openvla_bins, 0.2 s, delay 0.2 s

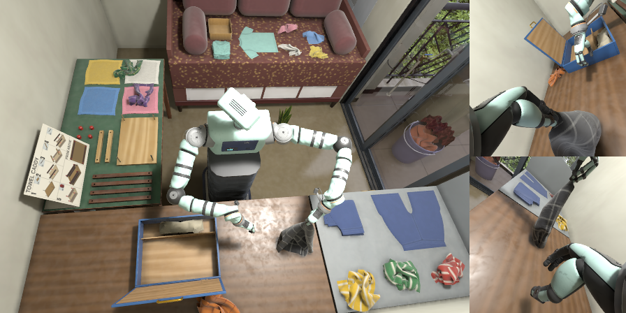R 60 383 1398, -10 45 89, 91 40 -11, 41, tips 13 13 104, 18 66 105, 4 66 105. L 365 326 1304, -13 50 85, 64 -62 46, 0, tips 12 -35 106, 18 -38 104, 7 -41 107. Base. Camera 1580, 9 -45 -89

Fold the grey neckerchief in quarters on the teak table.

128 128 128 128 128 128 129 128 128 128 128 128 128 128 128 128 126 119 105 126 120 116 1 128 128 128 128 128 128 128 128 128 128 128 128
